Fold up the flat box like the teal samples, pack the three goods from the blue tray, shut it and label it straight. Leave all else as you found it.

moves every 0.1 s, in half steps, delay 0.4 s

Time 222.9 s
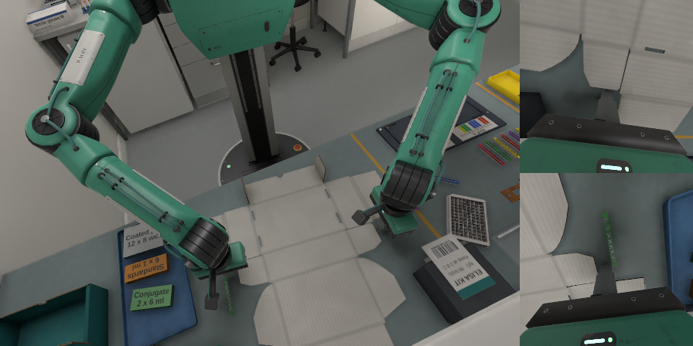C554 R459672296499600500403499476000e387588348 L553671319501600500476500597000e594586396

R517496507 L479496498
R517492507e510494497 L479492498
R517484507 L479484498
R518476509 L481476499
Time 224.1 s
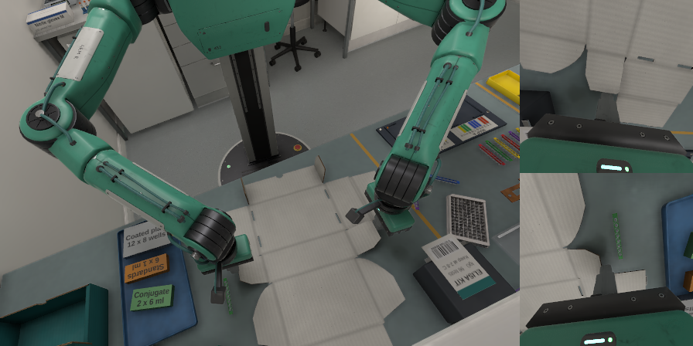C554 R462663297498600499403498476000e387582347 L549662318502600501475500597000e594582395

R501542503501500492500e507524503 L497542503497500507500e494524500
R514522503504500484500 L486522499496500516500
R519498507506500474500 L482498497494500526500
R520484510509500467500 L479484498491500533500
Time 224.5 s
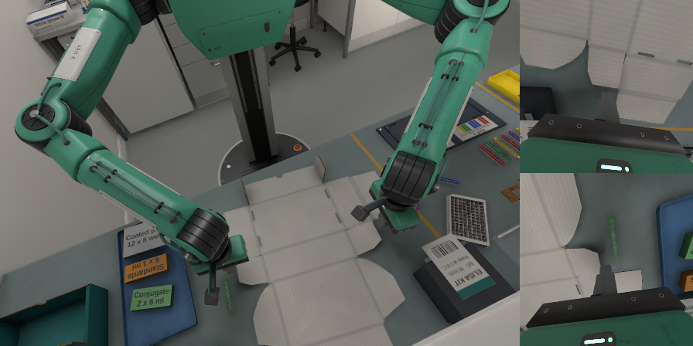C554 R459667296500600499403500475000e384586348 L553666319500600500475500597000e596585398

R524474510508500464500 L475474497490500535500
R530472510507500466500 L467474496491500533500
R538480513505498476500 L460482493493500523500
R542488513504498489500 L460490493497500512500
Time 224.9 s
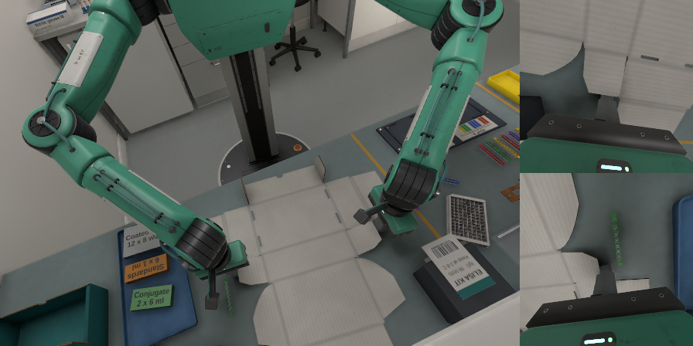C554 R461671297510600502404510476000e382588349 L551670319490599498475499597000e597587399

R539482511 L472496495
R532468511501500498500 L487500499499500502500
R536470512e521486491
R544478513e533488487 L499496502
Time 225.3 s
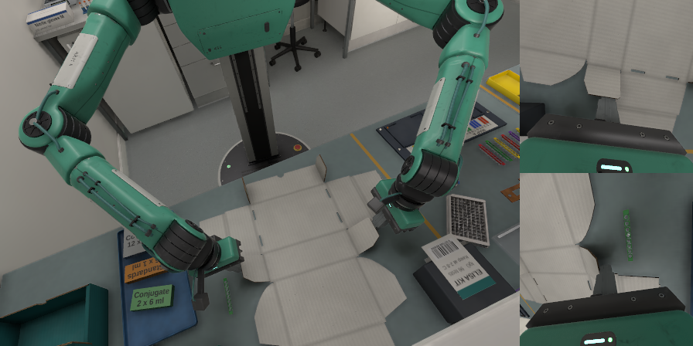C554 R465666298531595507408532477000e377591351 L546665318469595492475500597000e601590404

R551494514499500502500
R550510515498500506500 L499496502
R542524514496500516500 L490484498e494486489
R534530511494500526500 L478470496e490484483
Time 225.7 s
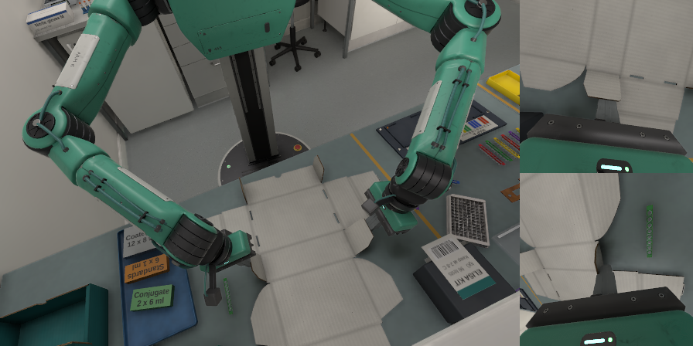C554 R473662300533594508409534477000e380590350 L542665317467594492475500597000e600591403

R525530508492500531500 L464468492
R517530507491500533500 L454480492
R509526504491500529500 L448496490501500498500
R503520503493500523500 L449510488502500494500
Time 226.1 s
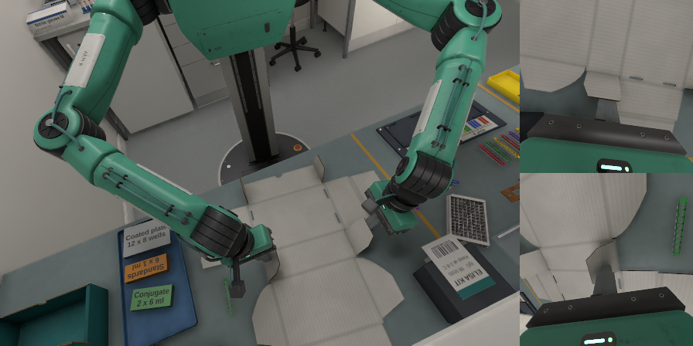C554 R484664303526596506407526476000e393589347 L541663316467594492475500597000e599589402

R499510502497500514500 L454522490504500484500
L462530492506500474500
L473532493507500466500
R497508501500500500500 L482532497507500466500e435490453
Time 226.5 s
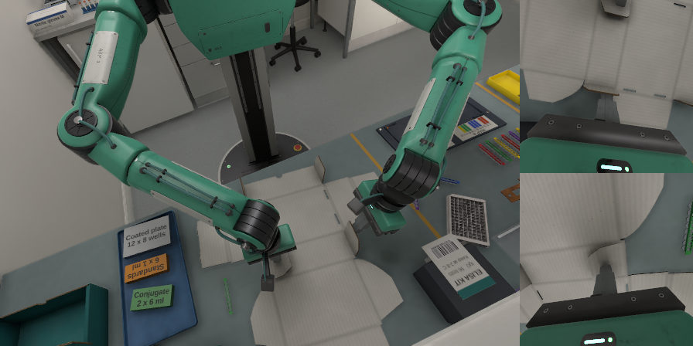C554 R487670303504600500403504475000e406588345 L532660314468594492475500597000e594589397

L490526498507500471500
L496520499505500476500
L498510499503500486500
hold
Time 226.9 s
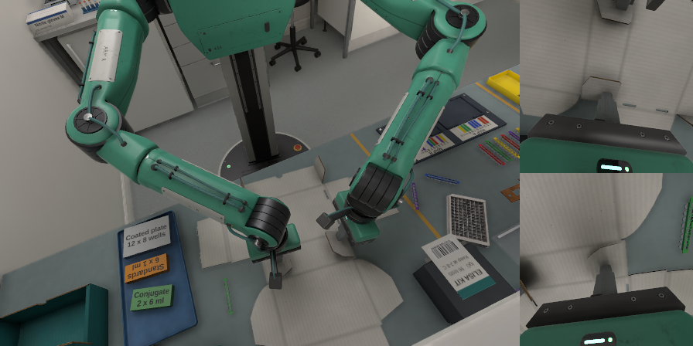C554 R487670303500600499403500475000e408587345 L525666313486599497475500597000e582588388

hold
R493488502 L506486502500500500500
R483466500 L515464506
R466448493e465470495 L533448509
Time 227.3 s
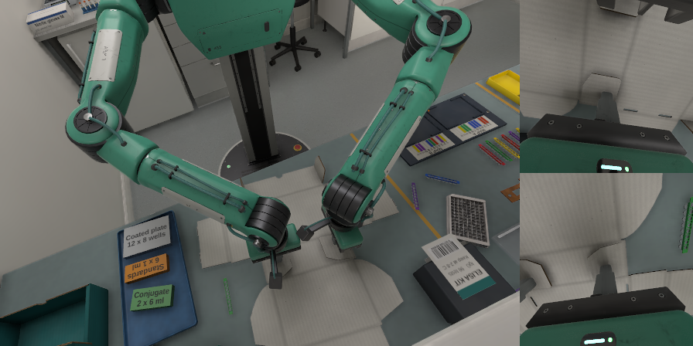C554 R487670303500600499403499475000e408587345 L524669312500600500475500597000e576587384

R454446492e459466495 L545448516
R444462490 L555462518
R444474490498500499500 L558478517500500500540e537482521
R464456503493500497500 L553494508500500500540
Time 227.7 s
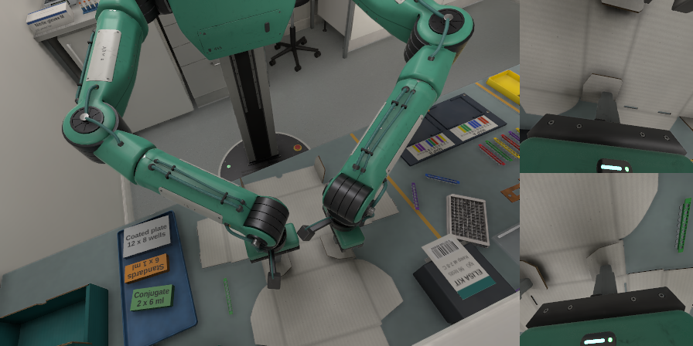C554 R486667303499600499403499475000e406586345 L526666312501600500475500597000e578585385

R494434526486500497500 L540500501502500501540
R532446556484500496500 L522504500507500503540
R558474575483500495500 L509502499512500503540
R571498586483500495500e530496495 L501502498514500503529
